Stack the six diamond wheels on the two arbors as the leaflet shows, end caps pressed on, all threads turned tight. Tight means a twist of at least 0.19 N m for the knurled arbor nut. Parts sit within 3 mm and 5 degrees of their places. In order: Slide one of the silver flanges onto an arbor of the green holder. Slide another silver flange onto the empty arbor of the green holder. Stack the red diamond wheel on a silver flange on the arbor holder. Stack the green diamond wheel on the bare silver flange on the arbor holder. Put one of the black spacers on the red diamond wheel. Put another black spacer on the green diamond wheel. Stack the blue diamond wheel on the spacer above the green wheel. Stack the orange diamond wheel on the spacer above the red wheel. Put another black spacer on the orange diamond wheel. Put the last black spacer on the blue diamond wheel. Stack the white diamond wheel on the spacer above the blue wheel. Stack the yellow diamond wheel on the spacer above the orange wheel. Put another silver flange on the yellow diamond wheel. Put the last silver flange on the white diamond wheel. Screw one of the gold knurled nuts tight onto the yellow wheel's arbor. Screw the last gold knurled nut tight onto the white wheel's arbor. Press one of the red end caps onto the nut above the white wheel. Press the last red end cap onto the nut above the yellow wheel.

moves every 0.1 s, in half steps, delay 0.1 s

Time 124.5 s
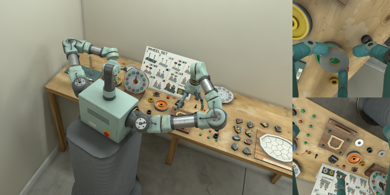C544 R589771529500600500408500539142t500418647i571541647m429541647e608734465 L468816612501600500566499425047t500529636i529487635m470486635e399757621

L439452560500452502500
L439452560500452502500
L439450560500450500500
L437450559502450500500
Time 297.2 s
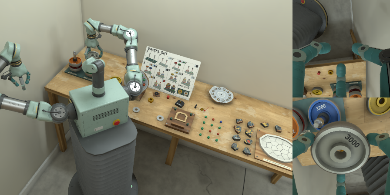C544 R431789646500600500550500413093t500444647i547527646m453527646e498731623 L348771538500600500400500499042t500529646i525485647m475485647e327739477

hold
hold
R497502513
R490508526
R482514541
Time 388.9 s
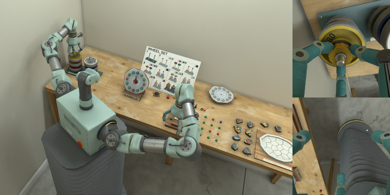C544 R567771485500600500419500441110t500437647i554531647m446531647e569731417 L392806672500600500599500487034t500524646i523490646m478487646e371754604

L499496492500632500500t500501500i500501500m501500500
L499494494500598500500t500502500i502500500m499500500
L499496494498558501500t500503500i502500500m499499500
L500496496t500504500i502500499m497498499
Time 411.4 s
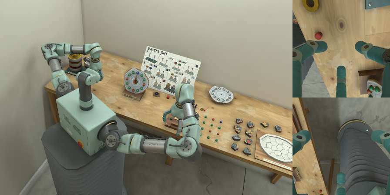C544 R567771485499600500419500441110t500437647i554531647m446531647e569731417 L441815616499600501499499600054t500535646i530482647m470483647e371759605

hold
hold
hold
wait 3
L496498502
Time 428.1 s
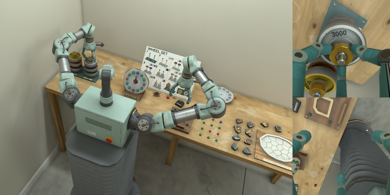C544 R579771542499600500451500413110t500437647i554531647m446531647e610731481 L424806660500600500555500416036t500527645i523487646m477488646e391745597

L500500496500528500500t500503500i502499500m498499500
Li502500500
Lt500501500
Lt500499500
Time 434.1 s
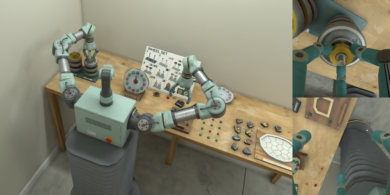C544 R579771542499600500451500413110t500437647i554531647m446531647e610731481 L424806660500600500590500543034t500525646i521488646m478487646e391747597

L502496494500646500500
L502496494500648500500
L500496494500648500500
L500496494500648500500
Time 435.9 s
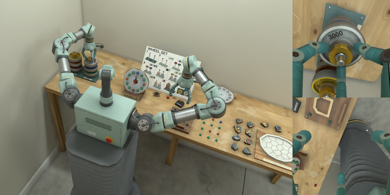C544 R579771542499600500451500413110t500437647i554531647m446531647e610731481 L424806660500600500549500413047t500531646i527484646m473484646e391744597

L498498498500346500500
L498498498500344500500
L500496498500342500500
L500498496500342500500
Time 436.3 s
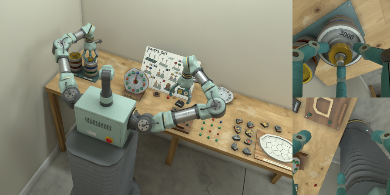C544 R579771542499600500451500413110t500437647i554531647m446531647e610731481 L424806660500600500599500488047t500531646i527484646m473484646e391746597

L500498496500342500500
L498498498500342500500
L498498498500342500500
L498496498500340500500
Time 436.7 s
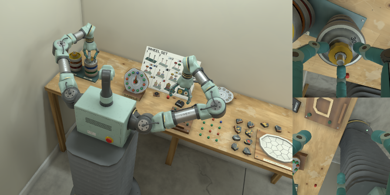C544 R579771542499600500451500413110t500437647i554531647m446531647e610731481 L424806660500600500579500561047t500531646i527484646m473484646e390747598

L500498496500340500500
L500498496500342500500
L500498496500342502500
L500496498500342502500
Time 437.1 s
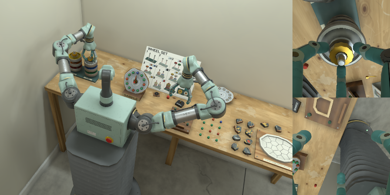C544 R579771542499600500451500413110t500437647i554531647m446531647e610731481 L424806660500600500502500600047t500531646i527484646m473484646e390749598

L500496498500342500500
L500498498500342500500
L500498496500342500500
L498498496500342500500
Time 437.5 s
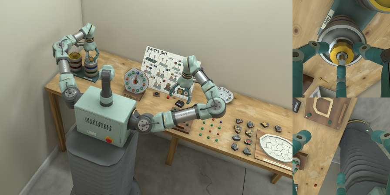C544 R579771542499600500451500413110t500437647i554531647m446531647e610731481 L424806660500600500418500557047t500531646i527484646m473484646e390751598

L498498496500340500500
L498498498500340500500
L498496498500342500500
L500498498500342500500
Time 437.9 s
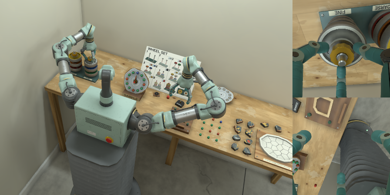C544 R579771542499600500451500413110t500437647i554531647m446531647e610731481 L424806660500600500402500482047t500531646i527484646m473484646e389753598

L500498496500352500500t500496500i496502500m504502500
L500498498500368500500
L498498496500402500500i496502500
L498496498500442500500t500496500i496503500m501501500
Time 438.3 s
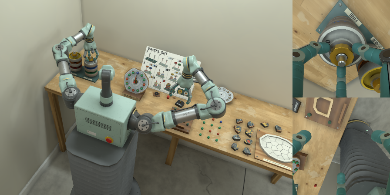C544 R579771542499600500451500413110t500437647i554531647m446531647e610731481 L424806660500600500447500415042t500529646i525485646m475485646e389755599

Li496503500m499500500
Lt500501500i499500500m501501500
L500498496t500494498i490505496m511507496
Lt500487495i482509491m519511492
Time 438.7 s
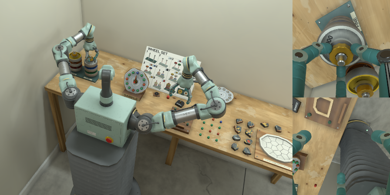C544 R579771542499600500451500413110t500437647i554531647m446531647e610731481 L424806660500600500470500405039t500527647i523487647m475485647e389756599

Lt500488496i484509493m516510493
L500498496500508500500t500488495i483510492m518510492
L500496496500546500500
L500496496500590500500
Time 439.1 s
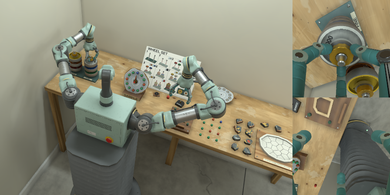C544 R579771542499600500451500413110t500437647i554531647m446531647e610731481 L424806660500600500470500405035t500525646i522487646m477487646e389756599

L500496498500624500500m518510491
L500496498500640500500
L500498498500644500500
L500498496500646500500
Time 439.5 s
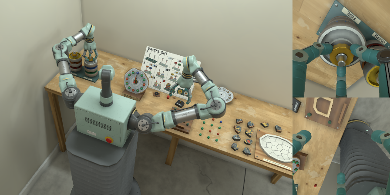C544 R579771542499600500451500413110t500437647i554531647m446531647e610731481 L424806660500600500423500436035t500525646i522488646m477487646e390754599

L500496496500646498500
L500496498500648498500
L500496498500648500500
L500496498500648500500t500487495i483508492m518508492
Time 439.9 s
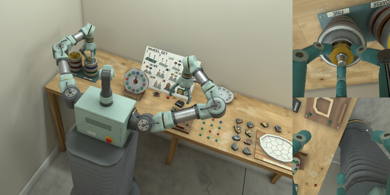C544 R579771542499600500451500413110t500437647i554531647m446531647e610731481 L424806660500600500401500513035t500526646i522488646m477487646e390752598

L500496496500648500500
L502496496500648500500
L502496496500648498500t500485494i481510490m520510491
L502496496500648498500t500484493i480511489m521511490
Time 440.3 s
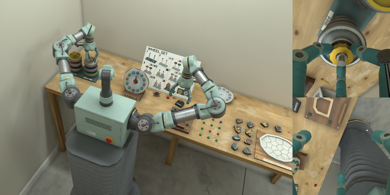C544 R579771542499600500451500413110t500437647i554531647m446531647e610731481 L424806660500600500442500582035t500526646i522488646m477487646e390750598

L502496496500646500500t500482492i477512487m523512488
L502496496500646500500t500481491i475512486m524513487
L502496496500646500500
L502496496500648500500
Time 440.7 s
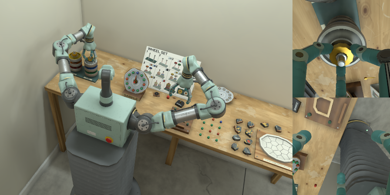C544 R579771542499600500451500413110t500437647i554531647m446531647e610731481 L424806660499600500520500598035t500525646i522489646m478487646e390748598

L502496496500648500500t500482492
L502496494500648500500
L502496494500648500500
L500496494500648498500
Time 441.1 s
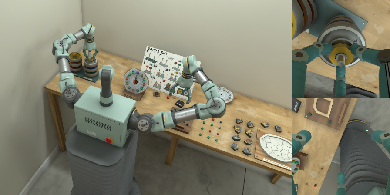C544 R579771542499600500451500413110t500437647i554531647m446531647e610731481 L424806660499600500591500542034t500525645i522488646m478486646e391746597

L500496494498648500500
L500496494498646500500
L500496494500646500500
L500496496500644500500t500487494i481510490m518511491
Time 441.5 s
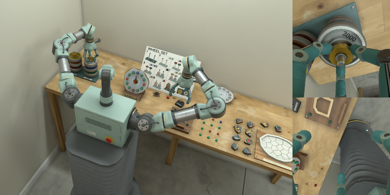C544 R579771542499600500451500413110t500437647i554531647m446531647e610731481 L424806660500600500596500472034t500525645i522488646m478486646e391745597

L500496496500630500500t500496499i493504498m506504498
L500496496500610500500t500501500i501500500m499500500
L500496496500572500500t500502500i502499500m499499500
Lt500503500i503499500m498499500
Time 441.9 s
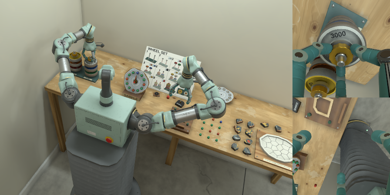C544 R579771542499600500451500413110t500437647i554531647m446531647e610731481 L424806660500600500552500414037t500526646i523487647m477486646e391744597

Lt500503500
L498498498500504500500t500502500m499499500
hold
Li501499500
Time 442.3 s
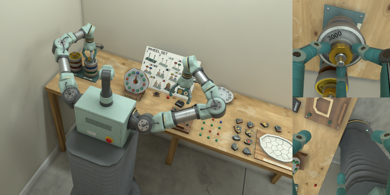C544 R579771542499600500451500413110t500437647i554531647m446531647e610731481 L424806660500600500537500407043t500529646i526486647m474485647e391744597

Lt500501501i502498500m499500500
L500498496500476500500t500502501
L500498496500432500500m499500500
L500498496500390500500t500502500m499500500
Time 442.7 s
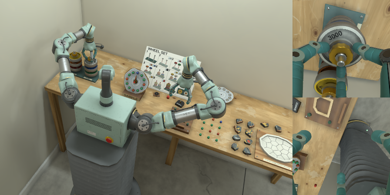C544 R579771542499600500451500413110t500437647i554531647m446531647e610731481 L424806660500600500542500409046t500530646i527485647m474484647e391744597

L498498498500366500500
L498498498500358500500m499500500
L498498498500354500500
L500496496500354500500
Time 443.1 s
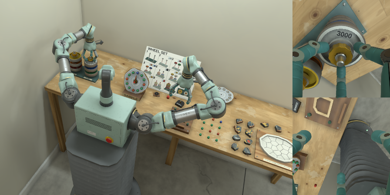C544 R579771542499600500451500413110t500437647i554531647m446531647e610731481 L424806660500600500592500460047t500532646i528484647m473484647e391745597

L500496496500352500500
L500496496500354500500
L498498496500352500500
L498498498502354500500
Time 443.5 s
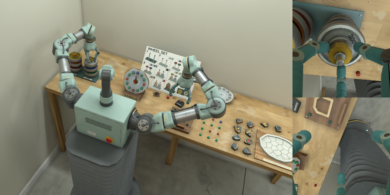C544 R579771542499600500451500413110t500437647i554531647m446531647e610731481 L424806660500600499592500540048t500532646i528484647m472484647e391746597

L498498498502352500500
L500498498500354500500
L500498498500354500500
L500498496500354500500
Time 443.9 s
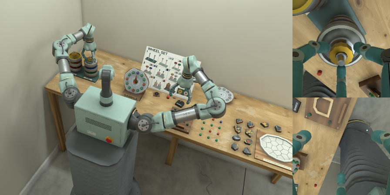C544 R579771542499600500451500413110t500437647i554531647m446531647e610731481 L424806660500600500533500594048t500532646i528484647m472484647e390748598

L500498498500352500500
L500496496500352500500
L498496498500352500500
L500498496500354500500
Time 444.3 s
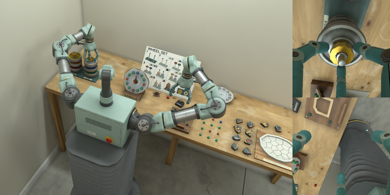C544 R579771542499600500451500413110t500437647i554531647m446531647e610731481 L424806660500600500453500588048t500532646i528484647m472484647e390749598

L498498496500354500500
L500498496500354500500
L498498498500352500500
L500498498500352500500
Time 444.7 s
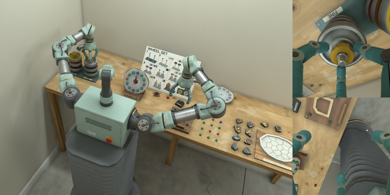C544 R579771542499600500451500413110t500437647i554531647m446531647e610731481 L424806660500600500401500516048t500532646i528484647m472484647e389752598

L498496498500352500500
L498496498500354500500
L498498496500354500500
L500498498500362500500t500495500i495502500m504502500
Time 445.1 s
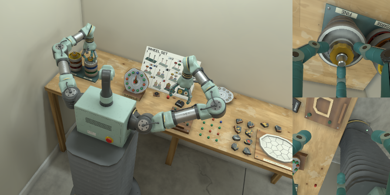C544 R579771542499600500451500413110t500437647i554531647m446531647e610731481 L424806660500600500415500447048t500532646i528484647m472484647e389753598

L500498496500378500500
L500498498500410500500i496502500m504502500
L500498496500446500500t500496500i496503500m504503500
Lt500499500i499501500m501501500
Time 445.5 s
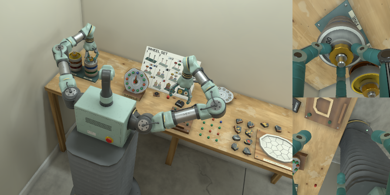C544 R579771542499600500451500413110t500437647i554531647m446531647e610731481 L424806660500600500464500407039t500527646i523486647m476485647e389755599

Lt500495498i493504497m508505497
Lt500490496i486507493m514509493
Lt500486494i482510491m519512490
L500496498500508500500i483509492m518512491
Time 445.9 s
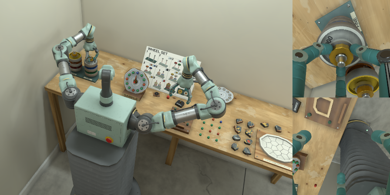C544 R579771542499600500451500413110t500437647i554531647m446531647e610731481 L424806660500600500470500405035t500525646i522488646m477486646e389756599

L500496496500546500500t500486494i481510491m519513490
L500494496500590500500t500488495i483509492m517512491
L498496496500624500500i484509492m518510491
L498496498500640498500
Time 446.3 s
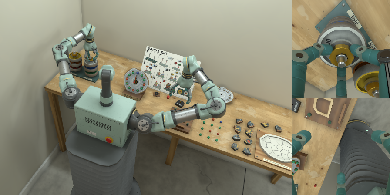C544 R579771542499600500451500413110t500437647i554531647m446531647e610731481 L424806660500600500444500417034t500525646i520487646m477487646e389755599

L498496498500646498500
L500496498500646498500
L500496498500646500500
L500496498502648500500
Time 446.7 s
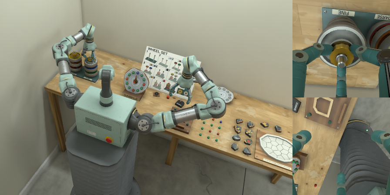C544 R579771542499600500451500413110t500437647i554531647m446531647e610731481 L424807660500600499401500483034t500525646i521488646m477487646e389753598

L500496498502648500500t500485494i482511491m520511490
L502496498500648500500t500487495i485509493m518509492
L502496498500648500500t500485494i482510491m520511490
L502496498500648500500t500487495i484509493m518510492
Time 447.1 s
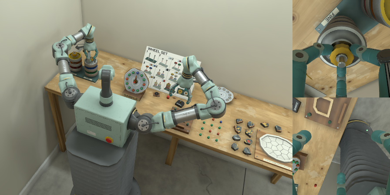C544 R579771542499600500451500413110t500437647i554531647m446531647e610731481 L424807660500600500420500561034t500525646i521488646m477487646e390751598

L502496496500648500500t500485494i482510491m520511490
L502496496500648500500t500483493i479512489m522512489
L502496496500648500500t500481492i477513487m524513487
L502496496500648500500
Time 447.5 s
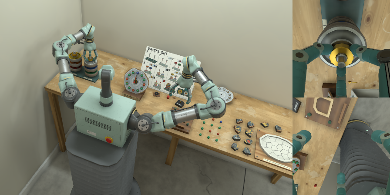C544 R579771542499600500451500413110t500437647i554531647m446531647e610731481 L424807660500600500491500600034t500525646i521488646m478487646e390749598

L502496496500646500500
L502496494498646500500m524514487
L502496494498648500500
L502496494498648500500
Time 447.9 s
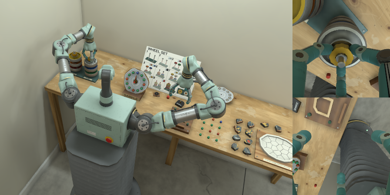C544 R579771542499600500451500413110t500437647i554531647m446531647e610731481 L424807660499600500566500575034t500525646i521488646m478487646e390747598

L502496494500648500500
L502496494500648498500
L502496494500648500500
L500496494500646500500
